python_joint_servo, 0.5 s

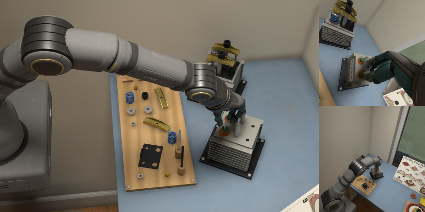R joints 23 40 23 86 3 27 -32, 603 -8 137, -6 -2 -100, 93 35 -7, 17, tips 13 24 104, 20 54 105, 6 54 106. Torso joints 579. Base. Camera 355 -720 1071, 8 64 -77, 99 -12 0
arm.servo_j([0.406, 0.695, 0.399, 1.503, 0.054, 0.472, -0.558])
arm.gripper.move(0.017)
arm.move_thumb(0.013, 0.024, 0.104)
arm.move_index(0.020, 0.054, 0.105)
arm.move_middle(0.006, 0.054, 0.106)
torso.move(0.579)
base.move(0.000, 0.000, 0.000)

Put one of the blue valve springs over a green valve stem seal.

arm.servo_j([0.410, 0.668, 0.402, 1.501, 0.057, 0.499, -0.552])
arm.gripper.move(0.032)
arm.move_thumb(0.013, 0.015, 0.104)
arm.move_index(0.020, 0.063, 0.105)
arm.move_middle(0.006, 0.063, 0.106)
